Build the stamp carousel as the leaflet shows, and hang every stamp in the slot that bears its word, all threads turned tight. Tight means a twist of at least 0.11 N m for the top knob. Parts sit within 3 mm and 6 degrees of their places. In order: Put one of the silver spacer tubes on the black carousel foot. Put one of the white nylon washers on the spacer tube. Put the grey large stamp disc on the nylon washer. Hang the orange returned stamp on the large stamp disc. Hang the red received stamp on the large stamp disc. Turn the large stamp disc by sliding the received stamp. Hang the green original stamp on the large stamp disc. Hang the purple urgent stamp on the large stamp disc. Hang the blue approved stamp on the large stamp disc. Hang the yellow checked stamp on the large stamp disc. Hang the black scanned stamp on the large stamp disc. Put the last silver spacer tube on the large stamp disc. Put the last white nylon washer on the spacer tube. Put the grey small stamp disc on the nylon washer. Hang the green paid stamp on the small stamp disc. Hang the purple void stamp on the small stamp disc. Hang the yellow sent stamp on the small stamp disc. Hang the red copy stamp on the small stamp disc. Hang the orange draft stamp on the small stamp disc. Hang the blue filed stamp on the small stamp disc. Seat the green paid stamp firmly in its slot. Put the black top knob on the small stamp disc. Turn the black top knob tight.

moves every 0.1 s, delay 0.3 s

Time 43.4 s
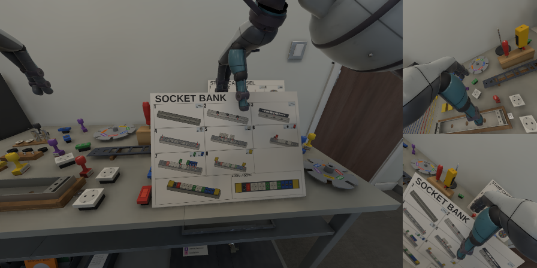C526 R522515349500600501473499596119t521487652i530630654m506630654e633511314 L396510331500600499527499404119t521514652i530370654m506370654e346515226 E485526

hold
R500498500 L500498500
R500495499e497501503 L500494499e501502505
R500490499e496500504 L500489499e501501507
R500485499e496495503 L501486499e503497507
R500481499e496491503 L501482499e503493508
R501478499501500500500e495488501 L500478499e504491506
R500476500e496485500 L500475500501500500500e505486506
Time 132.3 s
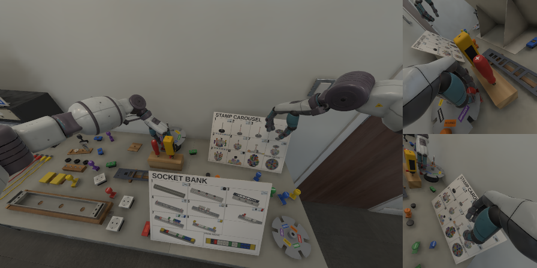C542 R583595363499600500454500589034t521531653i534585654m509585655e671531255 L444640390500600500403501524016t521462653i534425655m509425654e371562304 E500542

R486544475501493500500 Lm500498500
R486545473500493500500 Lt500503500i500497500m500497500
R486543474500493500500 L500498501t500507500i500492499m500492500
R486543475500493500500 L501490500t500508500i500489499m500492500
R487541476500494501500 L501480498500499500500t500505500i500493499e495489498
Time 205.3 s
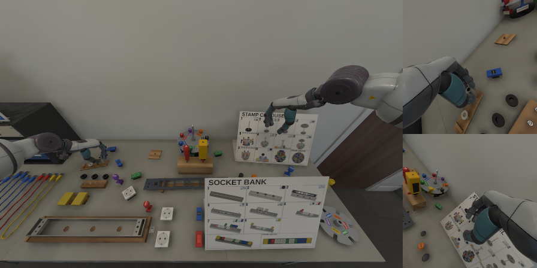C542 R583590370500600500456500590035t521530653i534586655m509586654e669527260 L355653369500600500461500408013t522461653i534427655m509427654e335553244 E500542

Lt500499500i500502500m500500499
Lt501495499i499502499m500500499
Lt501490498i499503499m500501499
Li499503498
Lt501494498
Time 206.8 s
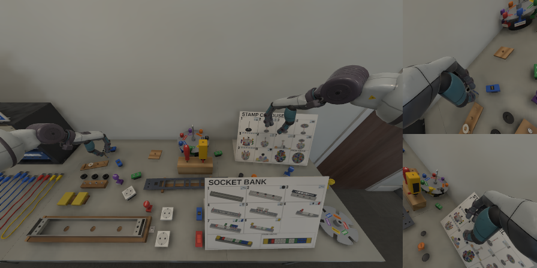C542 R583590370500600500456500590035t521530653i534586655m509586654e669527260 L371639373500600500461500408009t521459653i534430654m509430654e335550245 E500542

L550482511
L550482510
L551481510e510500526
L551482511e511499528
L551482511e513500530
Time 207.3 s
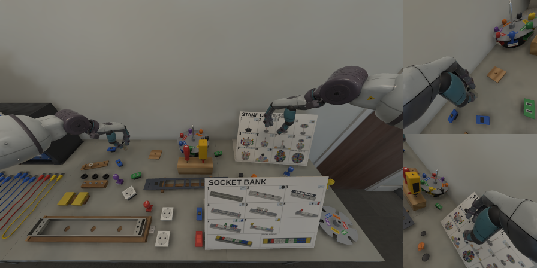C542 R583590371500600500456500590035t521530653i534586655m509586654e669527260 L399630380500600500460500408008t521459653i534431655m508430653e338552256 E500542

L551483510
L550481511500501499500
L550482510
L550482510e520499533
L551482511e522497534
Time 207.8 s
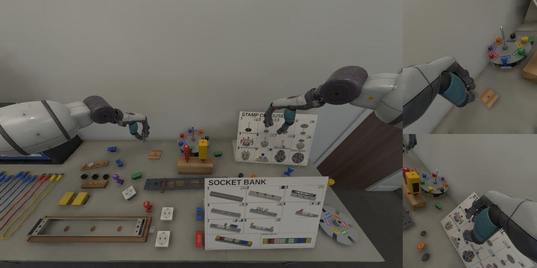C542 R583590371500600500456500590035t521530653i534586655m509586654e669527260 L426620386500600500460500408008t521459653i534431655m508430653e345552273 E500542

L551482511e524499534
L550483510e527499535
L550482510e528496534
L550482510501501500500e530495534
L550482511e532496533
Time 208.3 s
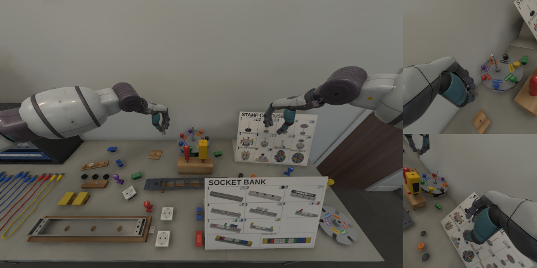C542 R583591371500600500456500590035t521530653i534586655m509586654e669527260 L454610393501600499460500409008t521459653i534431655m508430653e358552292 E500542

L549483510e534497532
L546482510e533494529
L536488508e527495522
L525491505
L512494502
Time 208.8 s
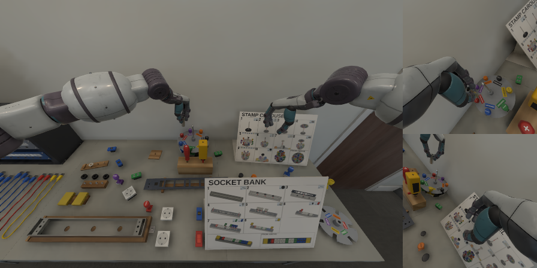C542 R583590371500600500456500590035t521530653i534586655m509586654e669527260 L481601399500600500459500409008t521459653i534431655m508430653e375549309 E500542

L503499500
hold
L500500500
hold
hold
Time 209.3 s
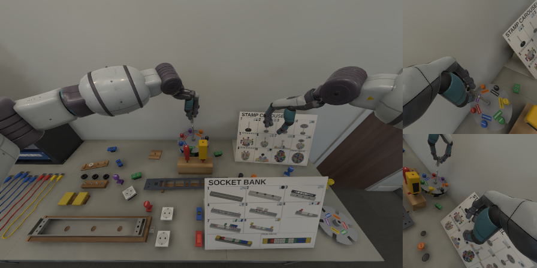C542 R583591371500600500456500590035t521530653i534586655m509586654e669527260 L488599400500600500459500409008t521459653i534431655m508430653e380549314 E500542

L500507501502500498500t502493498m500501500
L500515502503500497500t502494499
L499517501502500497500t502495499i499504498
L499514501t501498500i499503499m501500500
L500513500
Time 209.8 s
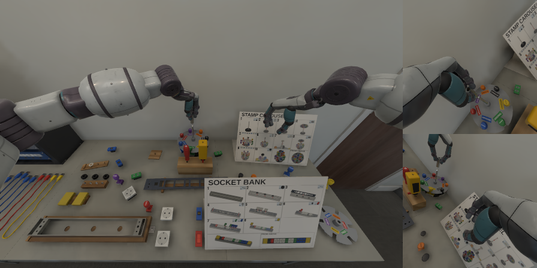C542 R583591371500600500456500590035t521530653i534586655m509586654e669527260 L488602401503600503459503409008t521459653i534430655m508430654e379551313 E500542

L501515500
L500518500e500505500
L500522500
L500529500
L500533500
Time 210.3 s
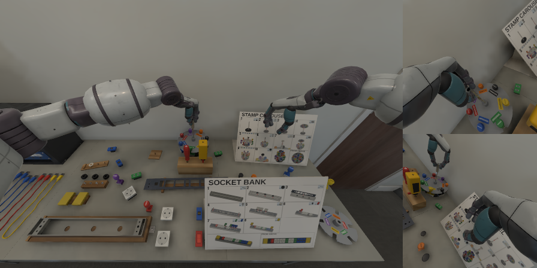C542 R583590371500600500456500590035t521530653i534586655m509586654e669527260 L488610401504600503459505409009t521460653i534430655m509430654e378555312 E500542

L500534500
L500529500e502512498
L500521500
L500513500
hold
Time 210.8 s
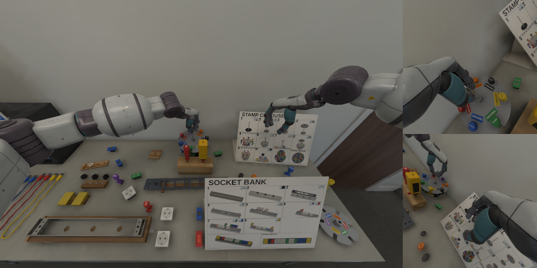C542 R583590370500600500456500590035t521530653i534586655m509586654e669527260 L488626401504600503459504409009t521460653i533430655m509430654e380563311 E500542

L500503500
hold
Lt501496499i500502499
Lt501495499m499501500
hold
Lt501497499m500501500
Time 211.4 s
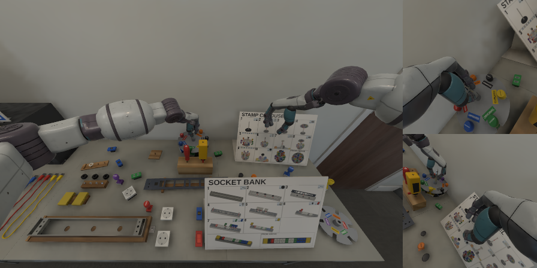C542 R583591371500600500456500590035t521530653i534586655m509586654e669527260 L488630401504600503459505409009t522459653i534431655m509429654e380565311 E500542

L500500500t500499500i500501500m501500500
L501499500t500501500i499500500
L501498500t500501500i500499500m500499500
L501497500t500501500m500499500
L500489499t500501500i500498500m500498500
L499479499t500503500i500497500m500496500
L499467499t500507500i500491500m500491499e497482502
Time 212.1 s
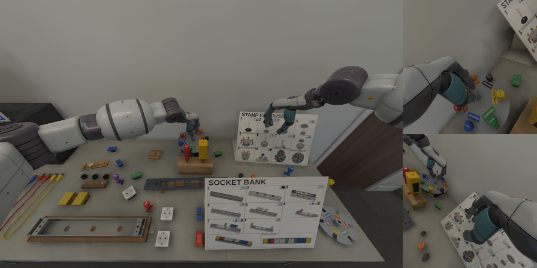C542 R583590371500600500456500590035t521530653i534586655m509586654e669527260 L488629401504600503459505409012t522461653i534430655m509428655e380565311 E500542

L498459499t500509500i500488500m500489500e496478502
L491457498500496501500i500489500m500491500e493478499
L481462496500492501500t500503500i500493500e488482494
L467476493499489500500e480488486
L457490491499488500500t500499500e474493479
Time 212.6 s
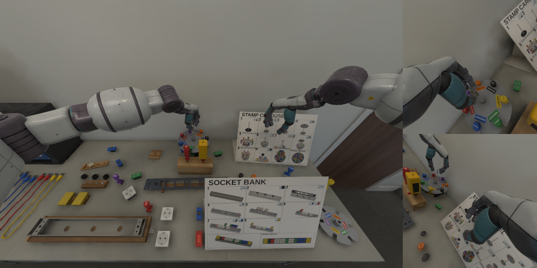C542 R583590371500600500456500590035t521530653i534586655m509586654e669527260 L486611400503600504461505408032t522469653i534418655m510417654e377556311 E500542

L453498491499488501500e474497477
L457500491500488501500e477497478
L467501493499490501500
L478500495499494501500
L489501498500497501500
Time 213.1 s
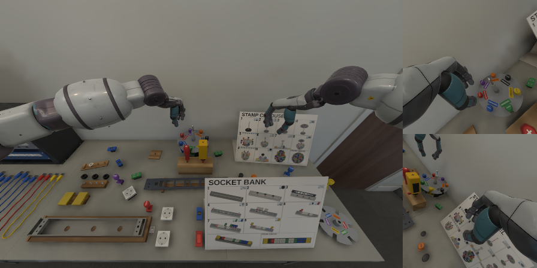C542 R583590371500600500456500590035t521530653i534586655m509586654e669527260 L465605396502600504482505402034t522469653i534415655m510415654e365552300 E500542

L497501500500499500500
hold
hold
hold
Lt500501500i500498500
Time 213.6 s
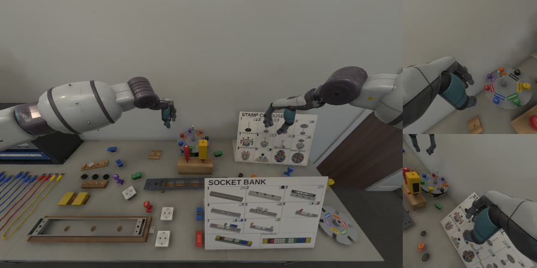C542 R583591371500600500456500590035t521530653i534586655m509586654e669527260 L459605394502600504488504401034t522469653i534415655m510415654e362552296 E500542

Lt499511502i498487503m498510493
Lt499525502i495476502m498523474
Lt500538499i493464499m499529452
Lt501531498i492472497m500519450
Lt501522496i496480496m500507470
Li494492498m501502489
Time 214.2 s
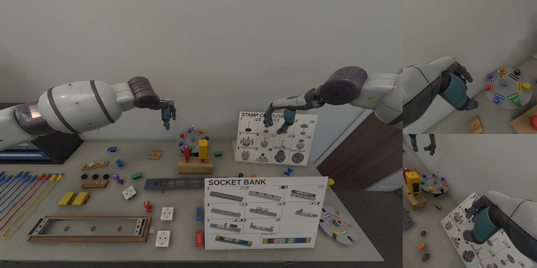C542 R583591371500600500456500590035t521530653i534586655m509586654e669527260 L459605394502600504488504401057t521492655i529391657m507439628e362552296 E500542

Lt500504499m501500494
Li497499499
L496502499t499493502i499509502
L486506497500499500500t500489501i500511501
L474511495500498500500t500487501i500510500
